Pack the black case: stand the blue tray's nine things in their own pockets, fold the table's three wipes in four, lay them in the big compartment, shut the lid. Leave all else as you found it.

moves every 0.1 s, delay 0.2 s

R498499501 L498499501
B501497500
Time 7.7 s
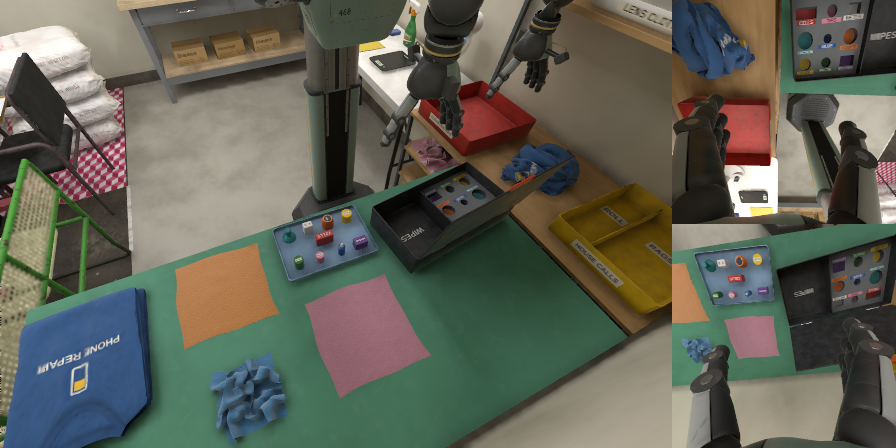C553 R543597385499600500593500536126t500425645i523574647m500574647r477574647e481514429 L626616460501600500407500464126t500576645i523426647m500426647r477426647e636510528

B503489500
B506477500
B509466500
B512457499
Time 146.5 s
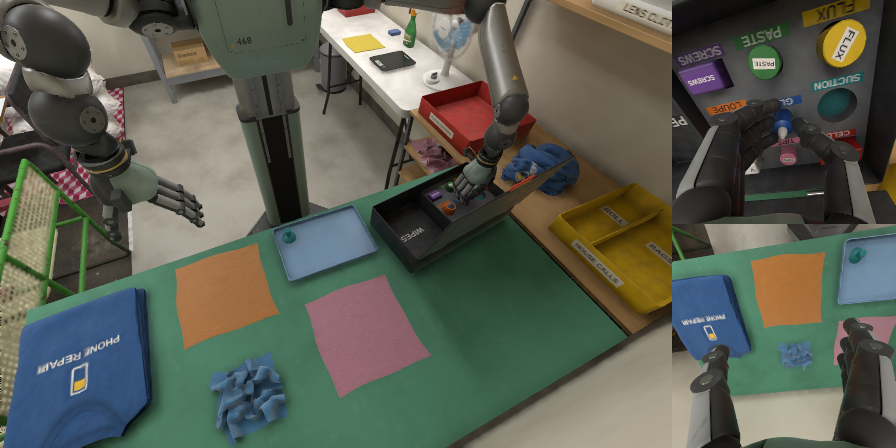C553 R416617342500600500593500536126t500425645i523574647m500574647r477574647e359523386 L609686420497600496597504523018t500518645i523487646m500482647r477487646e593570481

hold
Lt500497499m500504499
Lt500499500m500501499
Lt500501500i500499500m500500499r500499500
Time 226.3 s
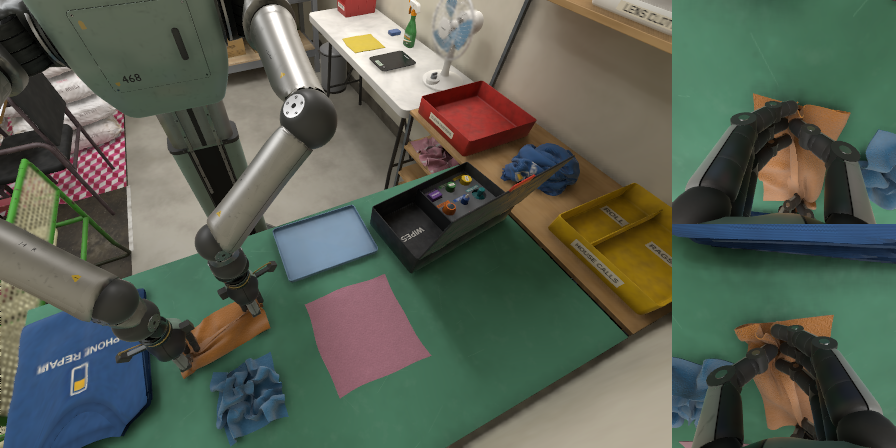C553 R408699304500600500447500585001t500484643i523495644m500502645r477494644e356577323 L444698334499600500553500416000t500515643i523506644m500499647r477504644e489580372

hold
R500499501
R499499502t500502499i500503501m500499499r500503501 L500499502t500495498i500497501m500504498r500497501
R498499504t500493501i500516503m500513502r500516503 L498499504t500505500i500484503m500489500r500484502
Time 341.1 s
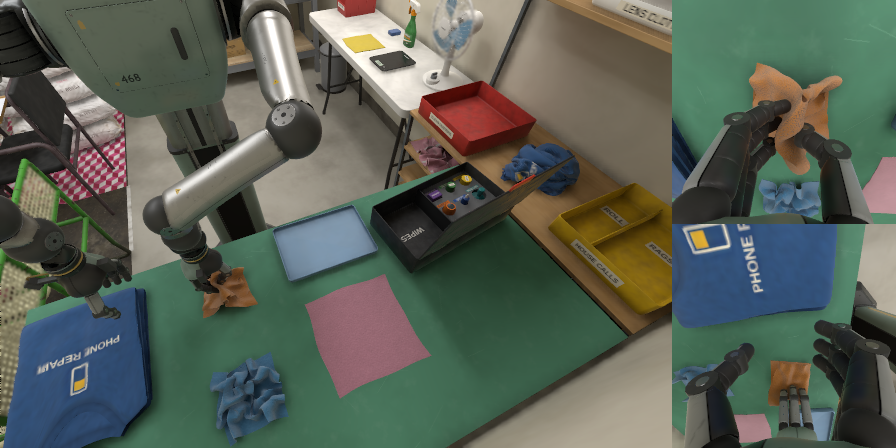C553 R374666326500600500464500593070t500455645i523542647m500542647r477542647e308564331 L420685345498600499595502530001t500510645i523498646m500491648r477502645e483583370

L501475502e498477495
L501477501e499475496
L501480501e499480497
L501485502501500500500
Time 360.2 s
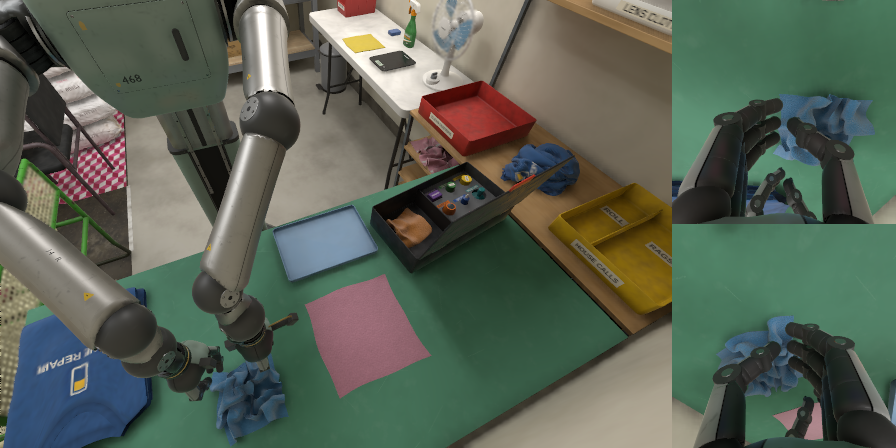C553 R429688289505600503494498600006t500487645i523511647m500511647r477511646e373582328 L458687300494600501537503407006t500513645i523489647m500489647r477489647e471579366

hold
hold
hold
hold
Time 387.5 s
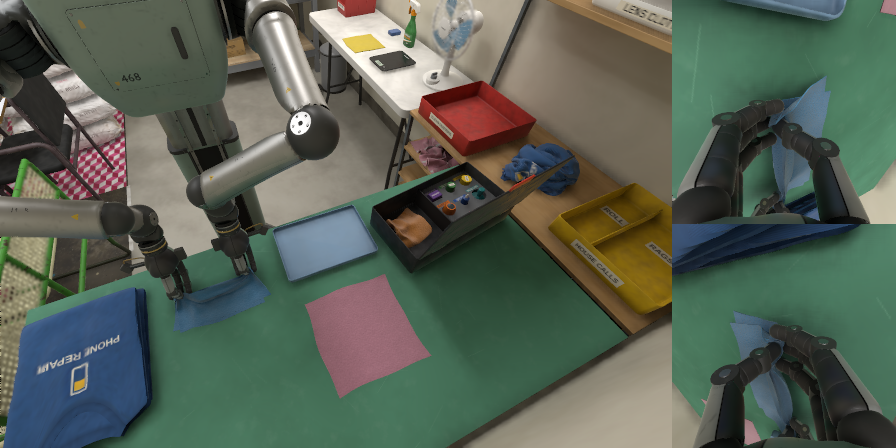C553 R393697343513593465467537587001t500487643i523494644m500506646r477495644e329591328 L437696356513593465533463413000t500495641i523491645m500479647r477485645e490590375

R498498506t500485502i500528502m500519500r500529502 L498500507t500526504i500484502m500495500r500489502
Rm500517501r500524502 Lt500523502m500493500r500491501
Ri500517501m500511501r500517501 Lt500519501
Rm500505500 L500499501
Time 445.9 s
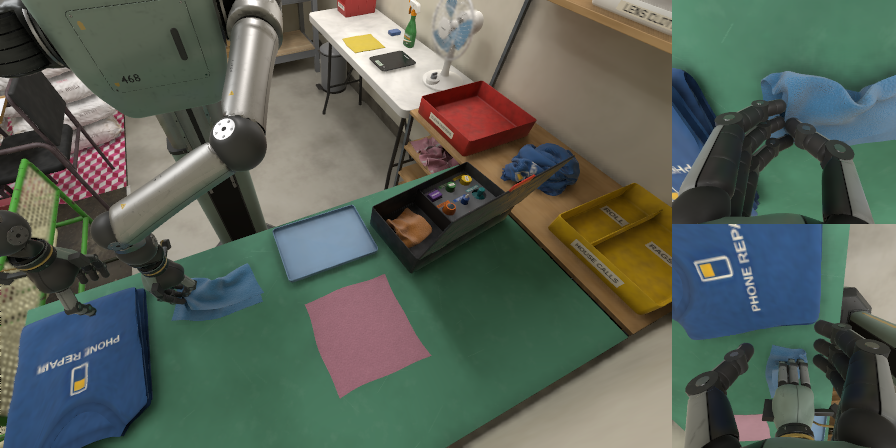C553 R363661326500600500464500593070t500455645i523542647m500543647r477543647e296564338 L396694339499600499599502514000t500510643i523493645m500494648r477506643e457590368

L496506502
L497505501
L498505501
L498505501
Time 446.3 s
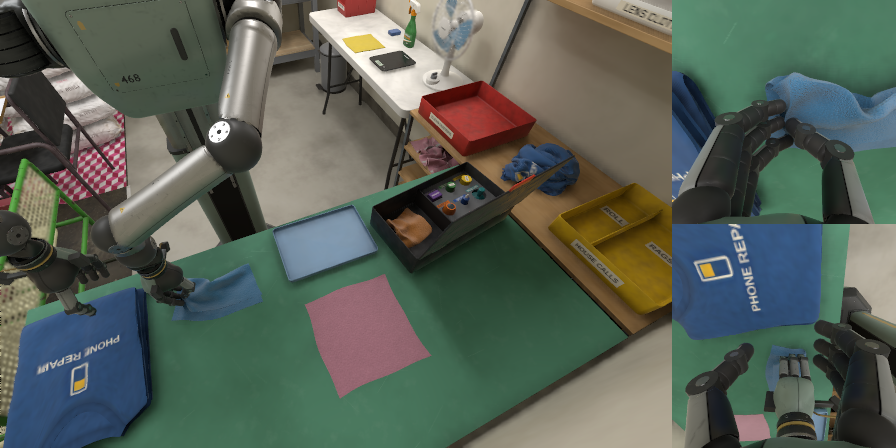C553 R363661326500600500464500593070t500455645i523542647m500543647r477543647e296564338 L394697339499600499599502515000t500510643i523493645m500494648r477506643e454592369

L498503501
L498501502
hold
L500500501
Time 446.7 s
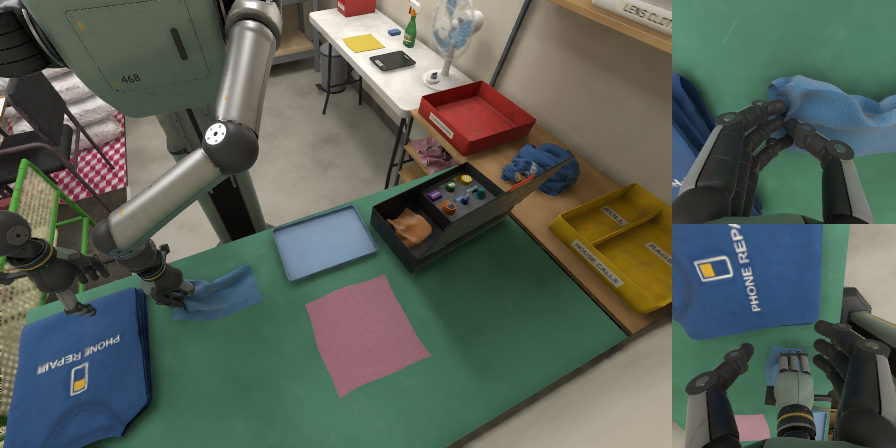C553 R363661326500600500464500593070t500455645i523542647m500543647r477543647e296564338 L393699339499600499599502515000t500510643i523493645m500494648r477506643e452593369

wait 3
Lt500494497i500497500m500506496r500495501
Lt500504500i500491501m500495498r500485503
Lt500513502i500485502m500485499r500480503
Lt500515502i500486502m500486499r500476502
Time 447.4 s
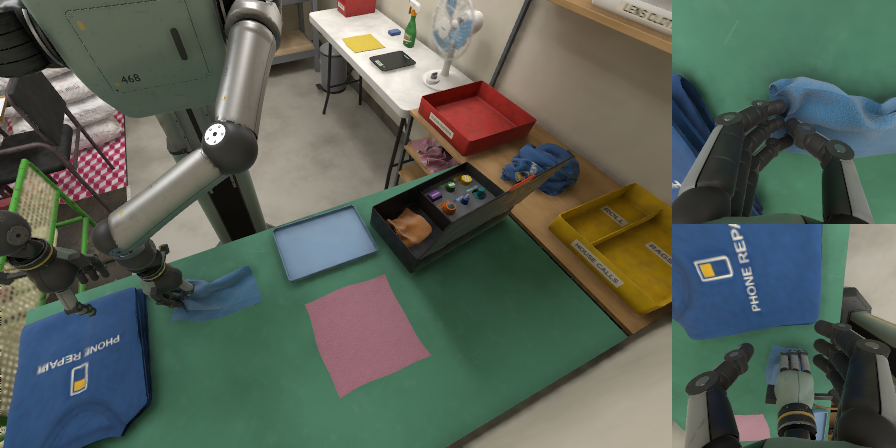C553 R363661326500600500464500593070t500455645i523542647m500543647r477543647e296564338 L393699339499600499599502515000t500510643i523493645m500494648r477506643e452594369

Li500491501m500486500r500481501
Lm500493500
hold
Lt500501500r500498500
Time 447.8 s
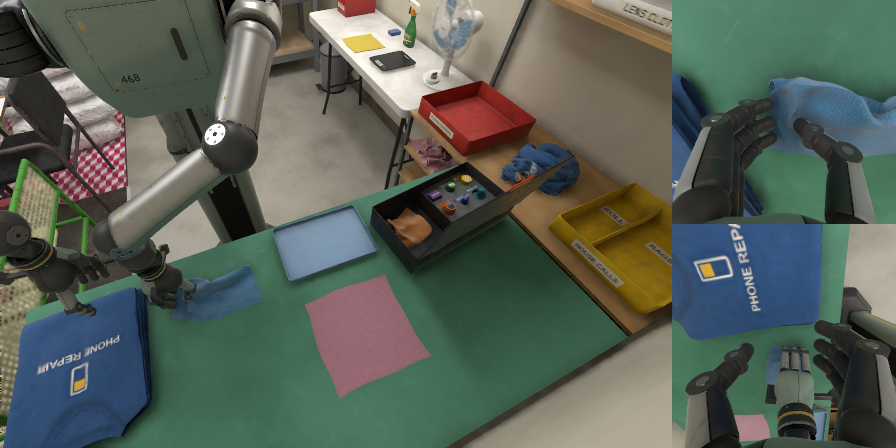C553 R363661326500600500464500593070t500455645i523542647m500543647r477543647e296564338 L393699339499600499599502515026t500523645i523478647m500479646r477481646e452594369

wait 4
L501498501
L501497501
L500497501
L500497502
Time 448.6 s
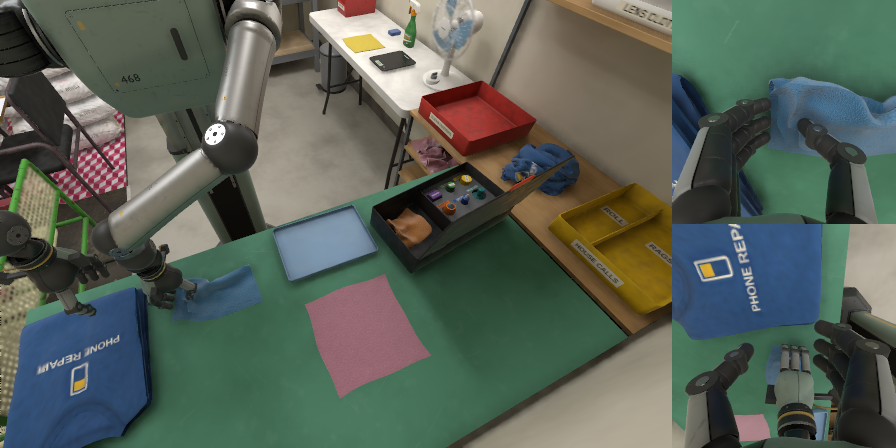C553 R363661326500600500464500593070t500455645i523542647m500543647r477543647e296564338 L393699339499600499599502515030t500525645i523477647m500477647r477477646e452594369

hold
hold
hold
hold
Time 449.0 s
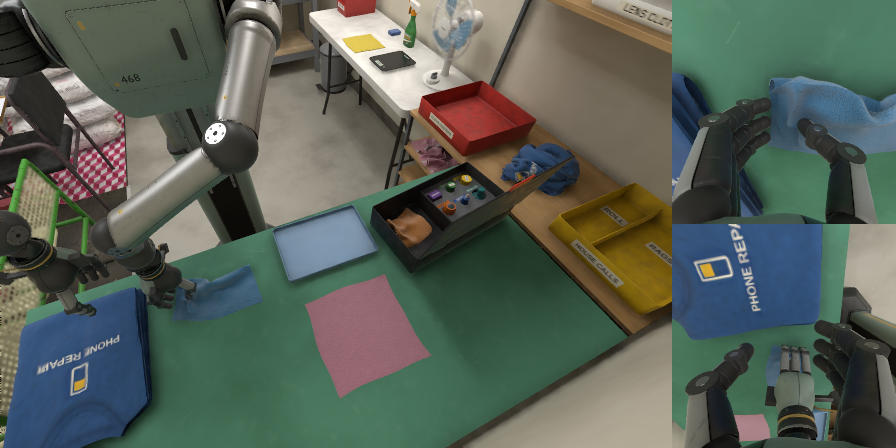C553 R363661326500600500464500593070t500455645i523542647m500543647r477543647e296564338 L393698339499600499599502515030t500525645i523477647m500477647r477477646e452593369

hold
L501499502
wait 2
L501493501t500501500i500499500m500499500r500499500
L502486501t500505500i500495500m500495500r500495500
L503481501t500508500i500492500m500492500r500492500
L505478502t500511500i500489500m500490500r500490500e506486495
L509480503500499500500t500512500i500489500m500489500r500489500
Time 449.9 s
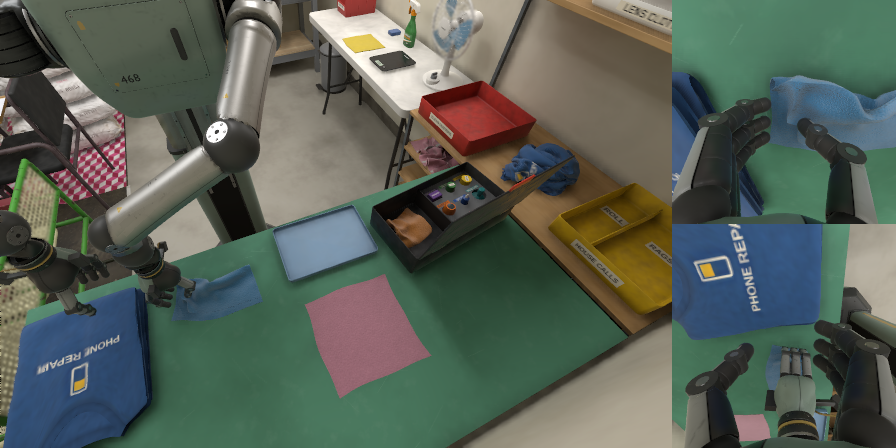C553 R363661326500600500464500593070t500455645i523542647m500543647r477543647e296564338 L393696339498600498599502515032t500525645i523476647m500476647r477476646e454592369

L514484503500498500500t500512500i500488500m500488500r500488500
L520489504500496500500t500513500i500488500m500488500r500488500
L523491505500495500500t500511500i500490500m500490500r500490500
L525493507501495500500t500507500
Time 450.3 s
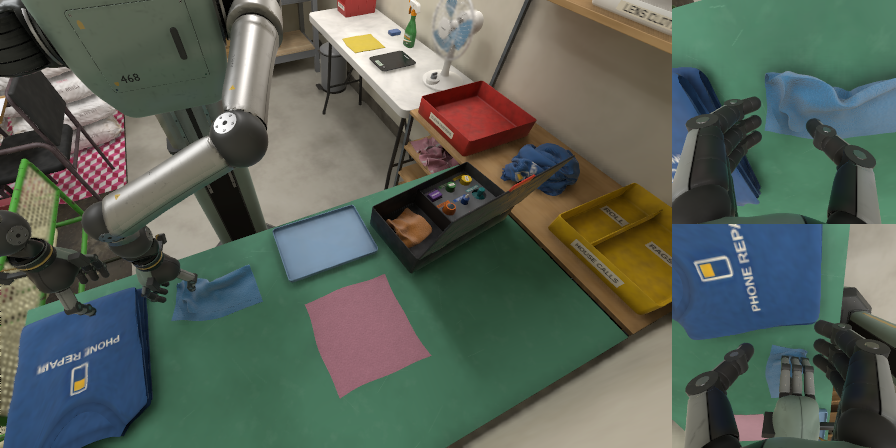C553 R363661326500600500464500593070t500455645i523542647m500543647r477543647e297564338 L397687340499600498599502516055t500537645i523464647m500464647r477464647e459587367

L525494507500495500500
L525494506500495500500
L524493506500495500500e520489500
L525493506500495499500e518482499
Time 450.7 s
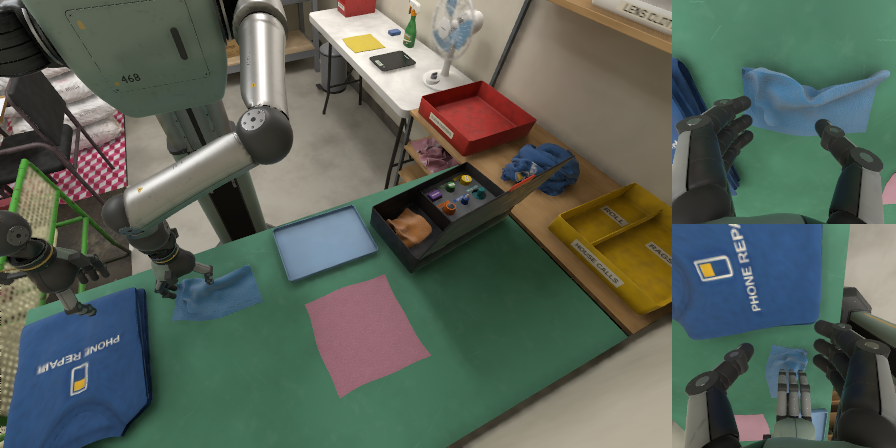C553 R363661326500600500464500593070t500455645i523542647m500543647r477543647e296564338 L407684342499600498597502524074t500547645i523455647m500455647r477455647e471586368

L524493506500495500500e521488502
L522494506501495500500e520494504
L520495505501496500500
L516496504500497500500
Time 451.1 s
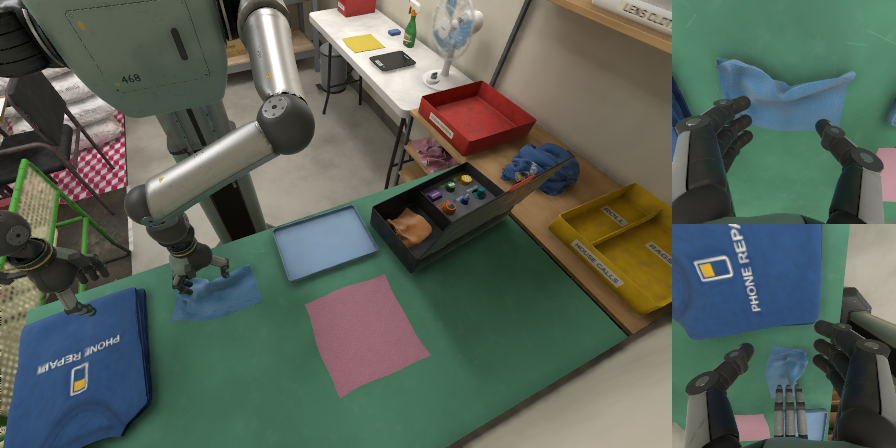C553 R363661326500600500464500593070t500455645i523542647m500543647r477543647e296564338 L419681345499600498595502532075t500547645i523454647m500454647r477454647e483580370

L511497503500498500500
L505498502
hold
hold
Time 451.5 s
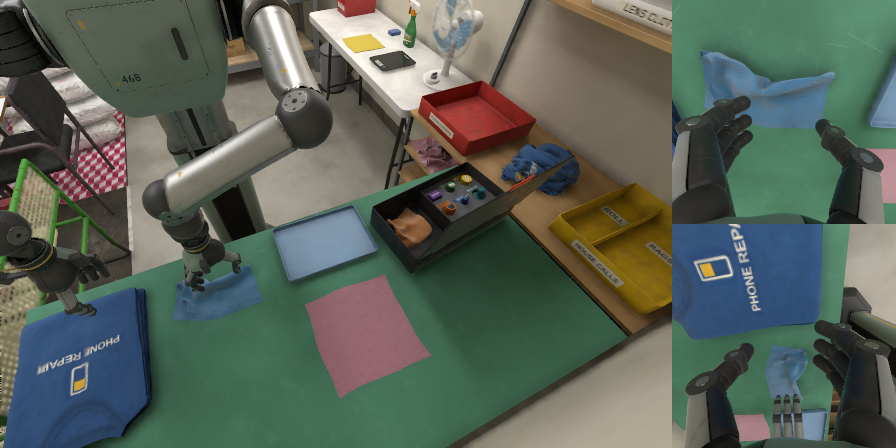C553 R363661326500600500464500593070t500455645i523542647m500543647r477543647e296564338 L425680346499600498593502536075t500547645i523454647m500454647r477454647e488579371

Lt500501500r500499500
Lt500505501i500491500m500495501r500492500
Lt500514502i500475499m500486502r500475499
Lt500522501i500460493m500478501r500463495
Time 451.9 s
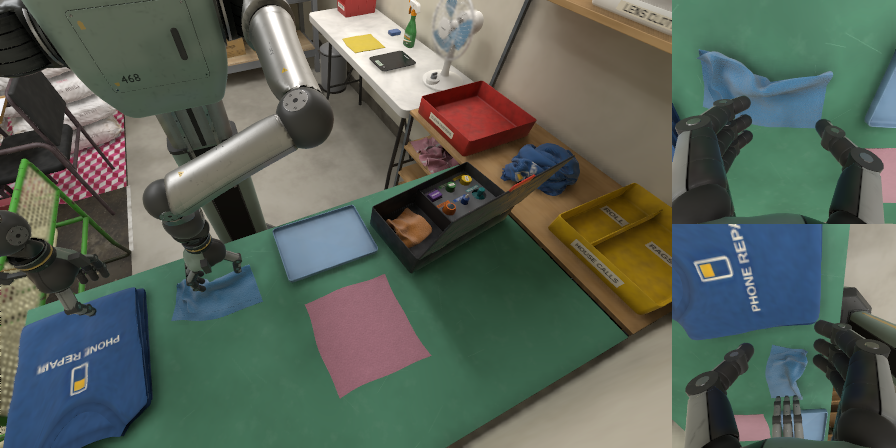C553 R363661326500600500464500593070t500455645i523542647m500543647r477543647e296564338 L425680346499600498593501536075t500547645i523454647m500454647r477454647e488579371

Lt500524499i500461489m500478499r500455485
Lt500516499i500468486m500484498r500471488
Li500479487r500483490
Lt500505498r500491493
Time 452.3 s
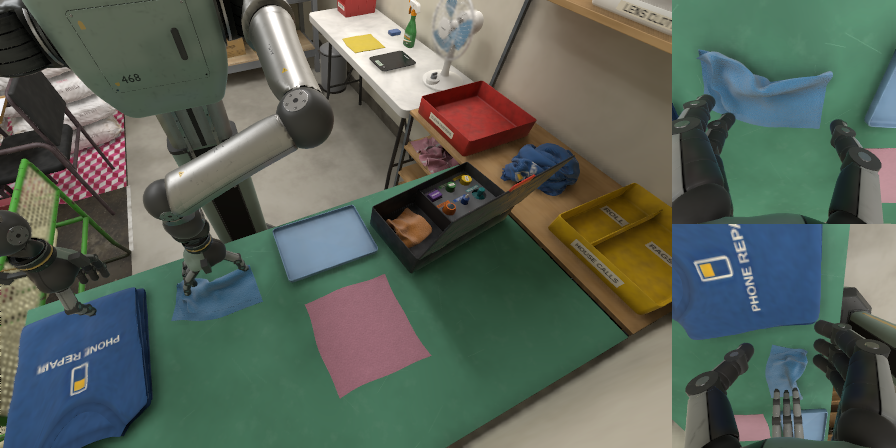C553 R363661326500600500464500593070t500455645i523542647m500543647r477543647e296564338 L425680346499600499593501536120t500569647i523413640m500432648r477412640e488579371

Lt500503499r500493494
Lt500500499m500501500
L500500499t500496500m500505500
L499501496500501500500t500492500m500508500
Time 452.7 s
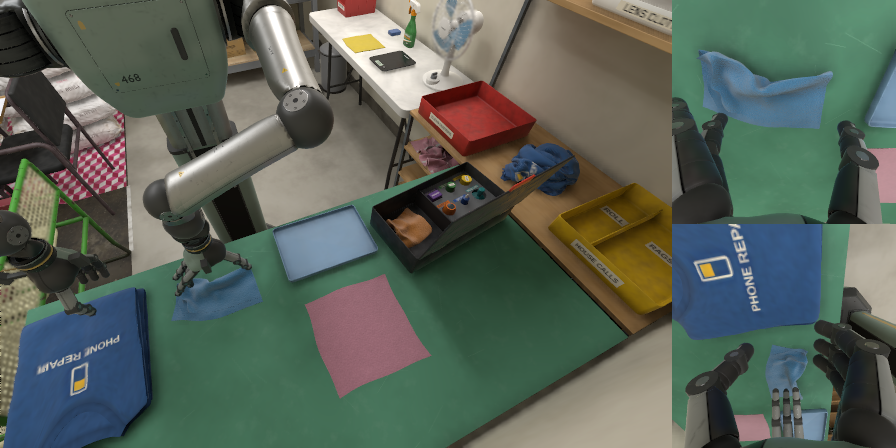C553 R363661326500600500464500593070t500455645i523542647m500543647r477543647e296564338 L425680346499600499593501536126t500575645i523398630m500426647r477399630e488579371

L498502493500502500500t500490500m500510500
L497502491500503500500t500490499m500511499
L496502490500504500500t500491499m500511499
L496502490500503500500t500493500m500511500
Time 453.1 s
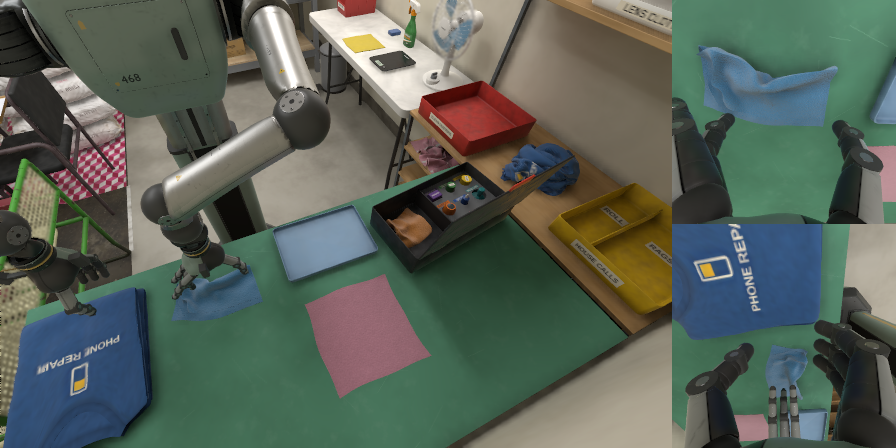C553 R363661326500600500464500593070t500455645i523542647m500543647r477543647e296564338 L424681343499600499594501534113t500566646i523398630m500436647r477398629e486579370

L497502490500503500500t500494500m500510500
L497502490500503500500t500494500m500511500
L497503490500503500500t500493500m500511500
L497504492500503501500t500492500m500505500
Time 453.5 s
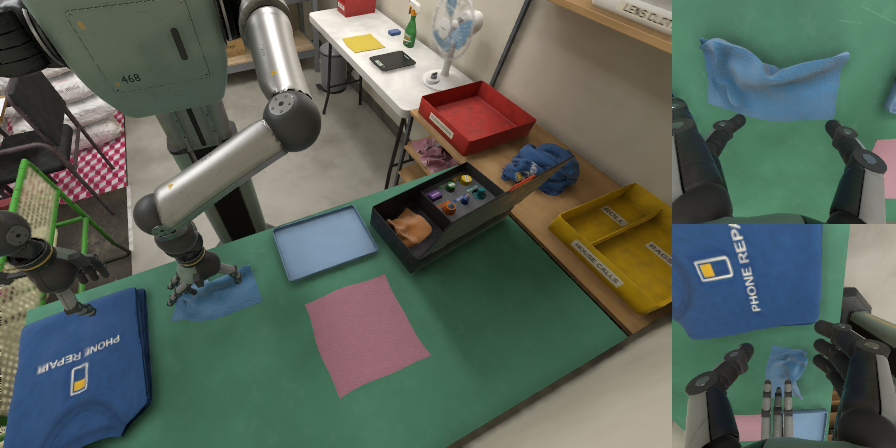C553 R363661326500600500464500593070t500455645i523542647m500543647r477543647e296564338 L422682338499600499596501529092t500558645i523398630m500449647r477398629e482580369

L498505493t500491499m500505500
L499506493499501500500t500491500
L498507494t500491500
L498508495t500499500m500507500r500500501
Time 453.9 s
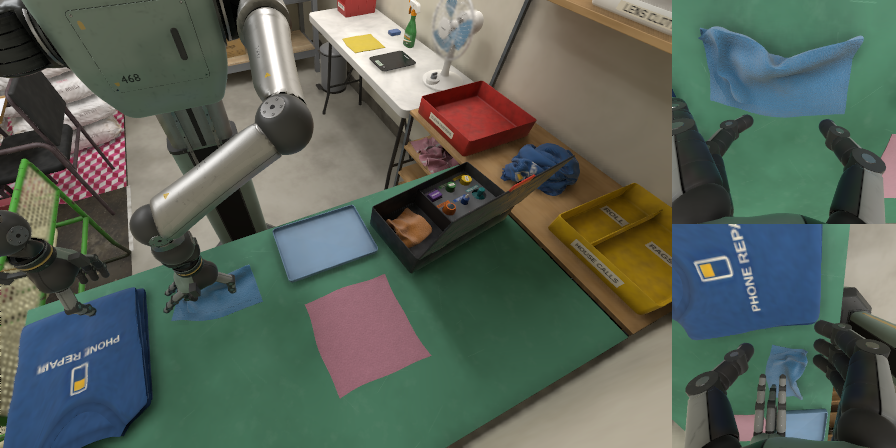C553 R363661326500600500464500593070t500455645i523542647m500543647r477543647e296564338 L421684334499600500597501526075t500550645i523398630m500457647r477398629e479581368

L499509495t500503500m500501500r500499500
L499509495500500500500t500501500
L499508496t500497500
L499507497t500495500
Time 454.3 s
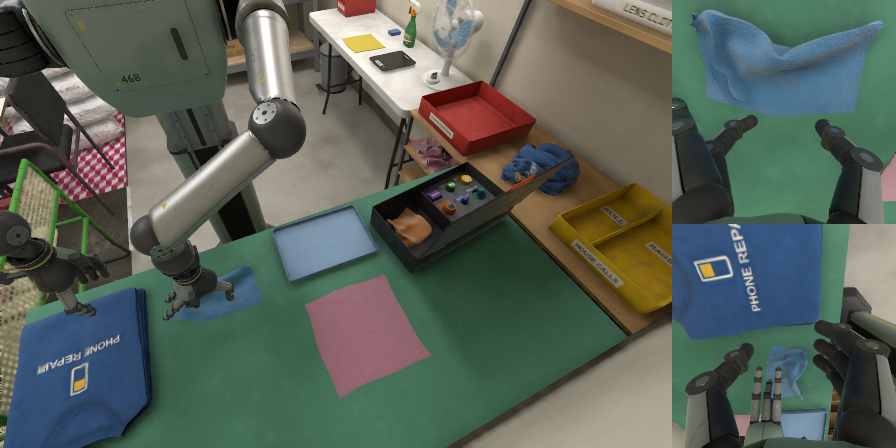C553 R363661326500600500464500593070t500455645i523542647m500543647r477543647e296564338 L421689331499600499597501525069t500547645i523398630m500461647r477397629e476583368

L500506498t500498500m500504500
L500504499t500494500i500502502m500511499r500502502
Lt500498500i500500499m500499500r500499499
hold
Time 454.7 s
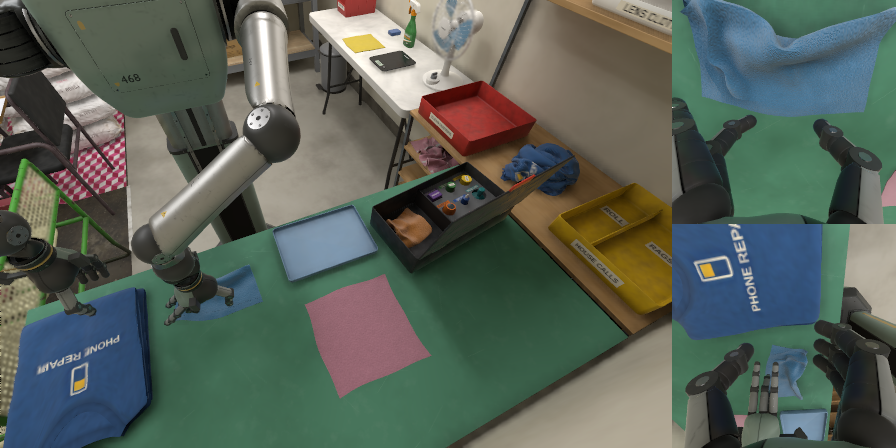C553 R363661326500600500464500593070t500455645i523542647m500543647r477543647e296564338 L420692329499600500597501525066t500544645i523398630m500461646r477398630e473585368

hold
Li500496496
Li500496496
Li500496496
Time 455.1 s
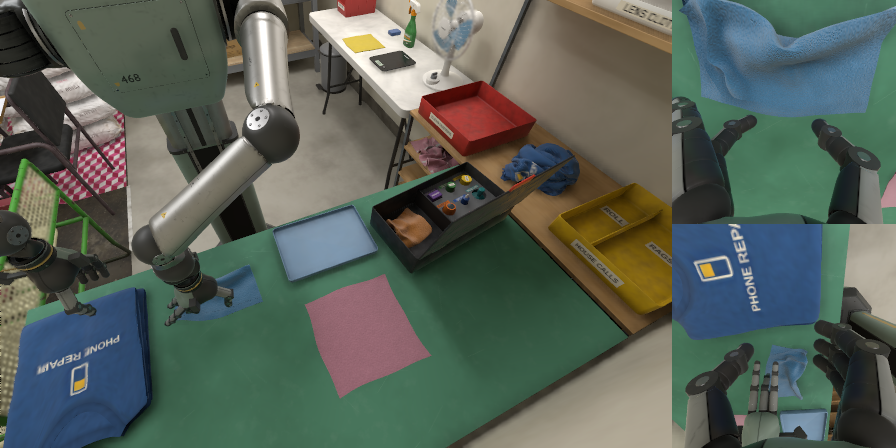C553 R363661326500600500464500593070t500455645i523542647m500543647r477543647e296564338 L420692329499600499597501525065t500542645i523402633m500459646r477399630e473585368

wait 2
L501502502
L501505502i500496496
L500508501500501500500
L500509501
L500510502
